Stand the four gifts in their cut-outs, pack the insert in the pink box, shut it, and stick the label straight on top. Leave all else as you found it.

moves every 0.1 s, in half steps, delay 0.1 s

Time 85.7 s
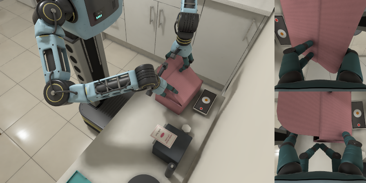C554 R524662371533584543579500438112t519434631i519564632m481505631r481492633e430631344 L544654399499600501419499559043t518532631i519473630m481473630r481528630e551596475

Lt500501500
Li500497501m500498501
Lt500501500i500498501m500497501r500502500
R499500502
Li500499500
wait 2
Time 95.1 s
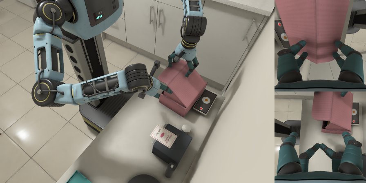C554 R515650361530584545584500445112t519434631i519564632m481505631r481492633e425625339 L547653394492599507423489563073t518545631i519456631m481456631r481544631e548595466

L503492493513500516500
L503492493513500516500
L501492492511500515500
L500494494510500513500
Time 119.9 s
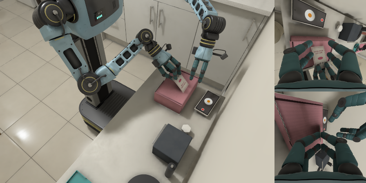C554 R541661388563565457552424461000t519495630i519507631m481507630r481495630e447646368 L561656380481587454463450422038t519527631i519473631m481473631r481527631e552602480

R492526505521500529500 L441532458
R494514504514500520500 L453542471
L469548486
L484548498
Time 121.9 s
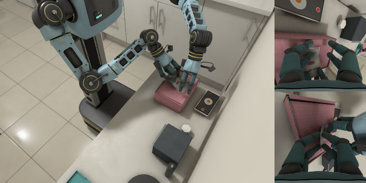C554 R540664389553576464561436454001t519495631i519511631m481512631r481495630e449646370 L552666375482587454463450421036t519527631i519475631m481476631r481527631e550607475

Ri500502500m500502500 Lm500484502
Li500487502m500483502
Ri500502500
Ri500502499m500502499 Li500487502m500482502
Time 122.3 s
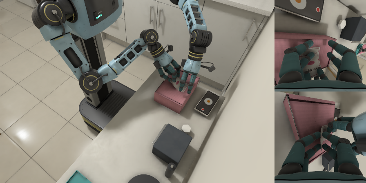C554 R540664389553576464561436454002t519495631i519513631m481513631r481495630e449646370 L552666375482587453463450421036t519527631i519475631m481476631r481527631e550607475

Ri500502500 Li500486502
Ri500503500m500503500 Lm500481502
Li500486502
R501502498 Lm500481502
R501502496 Li500485502m500480502
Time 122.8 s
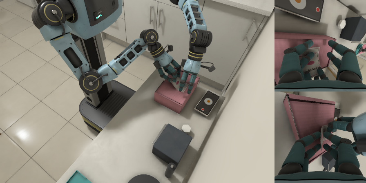C554 R540664389553576464561436454005t519495631i519516631m481516630r481495630e449646370 L552666375482587453463450422037t519527631i519474631m481475631r481527631e550607475

hold
Lm500479502
Li500485502
hold
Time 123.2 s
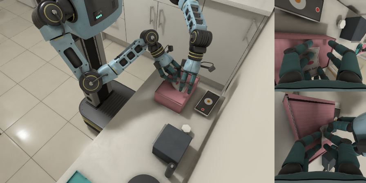C554 R540664389553576464561436454006t519495631i519516631m481516630r481495630e449646370 L552666375482587453463450422037t519527631i519474631m481475631r481527631e550606475

Li500485502m500479501
Li500484502m500478501
R492502503
R486506508e493500495 Lm500478501
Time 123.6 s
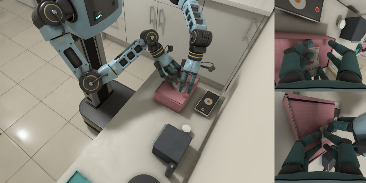C554 R540664389553576464561436454006t519495631i519516631m481516630r481495630e449646370 L552666375482587453463450422038t519527631i519473631m481474631r481527631e550606475

R477508515m500501500 Lm500478501
R471508519 Lm500478501
R463504524 Lm500478501
R459502527
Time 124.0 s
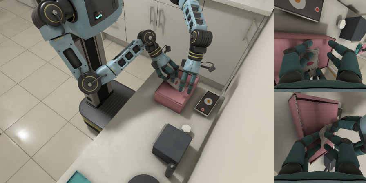C554 R536666391553576464561435454006t519494631i519516631m481517630r481495631e447647370 L552666375482587454463450421038t519527631i519473631m481473631r481527631e550606475

R468500522
hold
Ri500501500m500501500
Lm500480502
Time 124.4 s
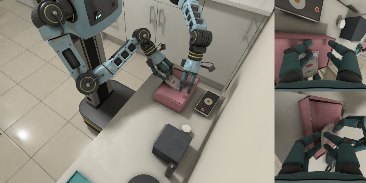C554 R532666394554576464561435454006t519495631i519517631m481517630r481496630e445648370 L552665375482587454463450422038t519527631i519473631m481472631r481527631e550606475

Ri500501500m500501501
Ri500501500
Li500485501
hold
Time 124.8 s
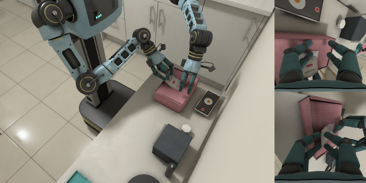C554 R532666394553576464561436454007t519495631i519518631m481518631r481496630e445648370 L552665375482587454463450422038t519527631i519473631m481472631r481527631e550606475

R501502503
hold
hold
R502500501
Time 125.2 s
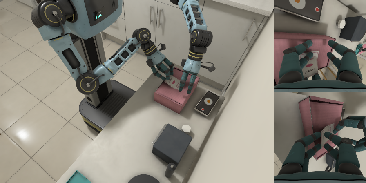C554 R532666394553576464561435454007t519495631i519518631m481518631r481496630e445648370 L552665375482587454463450422038t519527631i519473631m481472631r481527631e550606475

Lm500480503
Lm500481503
hold
R494496500 L497512501
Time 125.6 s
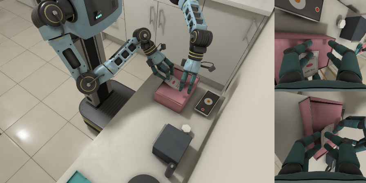C554 R532666394553576464561436454007t519495631i519518631m481518631r481496630e445648370 L552665375482587454463450422039t519527631i519472631m481473631r481527631e550606475

R480486503 L497494501
R463474496 L486482509i500486501
R450464485 L465478525
R447458477 L450484536i500494500m500486500
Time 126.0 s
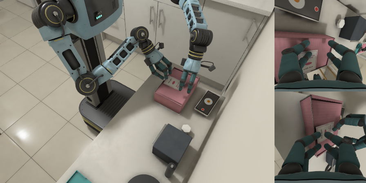C554 R528663394553577464561436454007t519495631i519518631m481518631r481496630e443648369 L551664376482587454463451421050t519527631i519461632m481462634r481527631e551605477

R452460475 L442500540497502501500i500507499
R463472479 L454518531i500512499m500508499
R478486485 L471532519i500511499m500515498
L486532508i500507499m500514498
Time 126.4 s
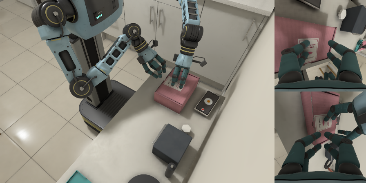C554 R521658390554576464561436454007t519495631i519518631m481518631r481496630e439648366 L543664381481586453463450422042t519527631i519469632m481465633r481527631e552605483

L495524502500500500500m500511498
R498500499 Lm500505499
Li500499501
hold
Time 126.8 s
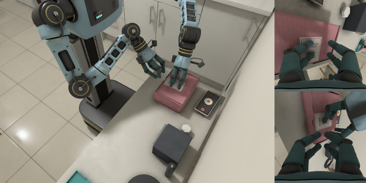C554 R521658390553576464561436454007t519495631i519518631m481518631r481496630e438648365 L543667382482587453462450422035t519527631i519476630m481477630r481527631e552606483

L497508497i500496502m500498501
Li500494502m500497501
Lm500496501
Li500492502m500495501
R496500499 Li500492503m500494502
Li500491503m500494502
Li500491503m500493502
Li500490503
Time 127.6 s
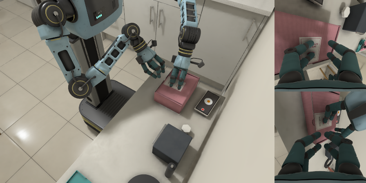C554 R520658390553576464561436454007t519495631i519518631m481518631r481496630e438648365 L543666382482586453462450422035t519527631i519476631m481476630r481527631e552606483

Lm500492501
Li500489502
R500498496t500489501i500498500m500498500r500488501 L498508499t499505500i500483502m500486501r500505500
R498496482t500477501i500510500m500510500r500476501 L498490499t499511499i500475500m500478500r500511500
R494492466t500472501i500520500m500520500r500468501e487488473 L501470503t500510500i500473500m500476500
R489486440t500478500r500476500 L518452524499500504500t500506500i500473499m500477499
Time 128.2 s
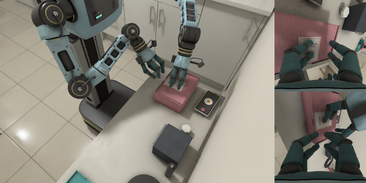C554 R520657388553577464561436454027t519479632i519522632m481522632r481481632e437647364 L542665381482586453462450422050t518535631i519469631m481468631r481533631e552605483

R483480421t500488499 L538444551498500506500i500480498m500484499
R481476409 L562448579497500507500i500499499m500502500
R480476409 L573460601i500511500m500509501
R483480421 L580470615i500513501m500511501
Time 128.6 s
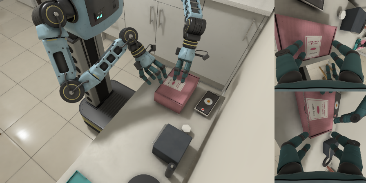C554 R518654376553577464562436454058t519462631i519537631m481537631r481463631e430644356 L549657390480585452464448422072t518538631i519450630m481453631r481538631e554603494

R488486437 L580478621500500500500i500510500
R493492463 L574482619501500498500i500505500
L566484613501502496500
L552486593504502495500
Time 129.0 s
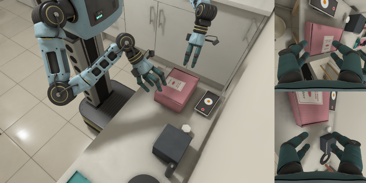C554 R516652366553577464562436454059t519462631i519537631m481538631r481462631e425641352 L563653408480585452464448423061t518538631i519461631m481461631r481538631e553601511

L537488572i500501500e488486547
L520494542e495484524
R496500499 L509496521e498488510
Le499500502
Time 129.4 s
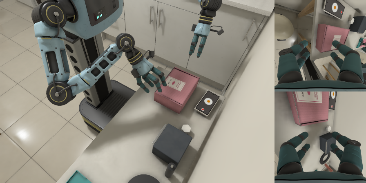C554 R516652366553577464561436454059t519462631i519537631m481538631r481462631e425641352 L569652420481586453463449422060t518538631i519462631m481461631r481538631e551599517

hold
hold
hold
hold
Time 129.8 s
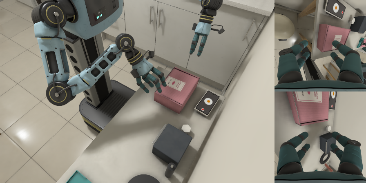C554 R516652366553576464561436454059t519462631i519537631m481538631r481462631e425641352 L569652420481586453463450422060t518538631i519462631m481461631r481538631e551599517

L484502485
L470504467
L449506444
L434508425
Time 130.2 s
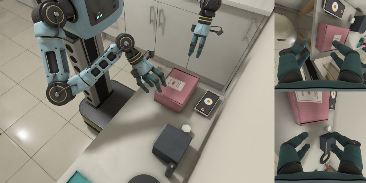C554 R516652366553576464561436454059t519462631i519537631m481538631r481462631e425641352 L566653416481586453463450422060t518538631i519462631m481461631r481538631e552600514

L422510412
L417510404e513506421
L413512402e511502416
L413512402499498497500e507502410
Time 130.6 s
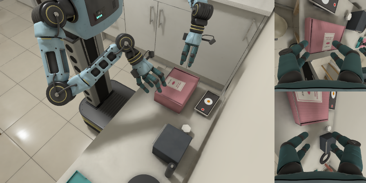C554 R516652365553576464561436454059t519462631i519537631m481538631r481462631e425641352 L551655399481587454463450422060t518538631i519462631m481461631r481538631e554601502

L413512402
L416514406
L434530427500500500500
L456548453
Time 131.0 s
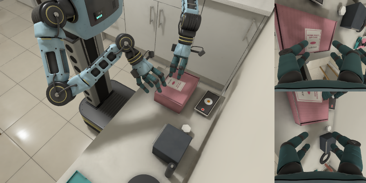C554 R516652365553576464561436454059t519462631i519537631m481538631r481462631e425641352 L539657386482587454463450422060t518538631i519462631m481461631r481538631e554602487

R499498502 L476554478
L490550492
L496532499
L499516502
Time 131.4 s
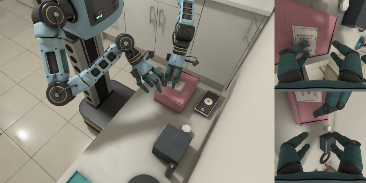C554 R516652366553576464561436454059t519462631i519537631m481538631r481462631e425641352 L537665383482587454463450422059t518538631i519463631m481463631r481538631e552606483

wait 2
Li500497501m500496500
Li500496501m500496501
L498500499i500495501m500495501
L498484499
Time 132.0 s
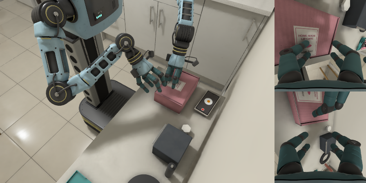C554 R516652366553576464561436454059t519462631i519537631m481538631r481462631e425641352 L537665383482587454462451421057t518538631i519465630m481465631r481538631e552606483

L503462508i500495501m500494501
L514442525i500496501
L528440549i500500499m500500499
L542456574i500502500m500502500
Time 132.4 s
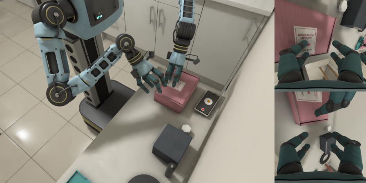C554 R516652365553577464561436454059t519462631i519537631m481538631r481462631e425641352 L538659384482587454463450422062t518538631i519460632m481459632r481538631e553603487

L555474590m500502500
L563484599i500501500
L564488602m500501500
L563488604
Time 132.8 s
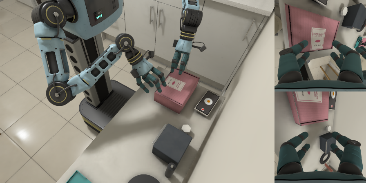C554 R516652365553577464561436454059t519462631i519537631m481538631r481462631e425641352 L547655398482587453463450422060t518538631i519462631m481461631r481538631e554601503

L560488600
L558490595
L550490581
L541492565e486486546
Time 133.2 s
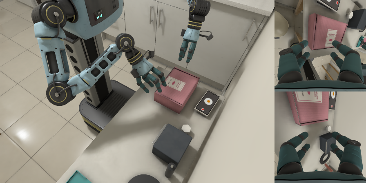C554 R516652366553576464561436454059t519462631i519537631m481538631r481462631e425641352 L557653414482586453463450422060t518538631i519462631m481462631r481538631e551600516

L528494545
L514496525
hold
hold
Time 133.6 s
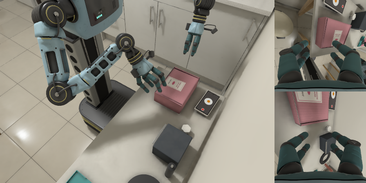C554 R516652366553576464561436454059t519462631i519537631m481538631r481462631e425641352 L562652422482587453463450422060t518538631i519462631m481462631r481538631e550598520

hold
hold
hold
hold
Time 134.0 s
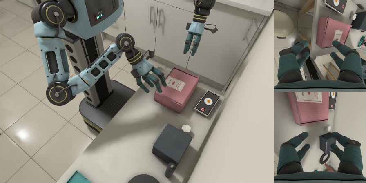C554 R516652366553577464561436454059t519462631i519537631m481538631r481462631e425641352 L562652422482587454463450422060t518538631i519462631m481462631r481538631e550598520

hold
hold
hold
hold
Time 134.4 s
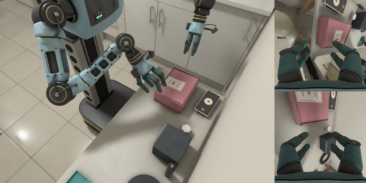C554 R516652366553576464561436454059t519462631i519537631m481538631r481462631e425641352 L562652422482587454463450422060t518538631i519462631m481462631r481538631e550598520

done
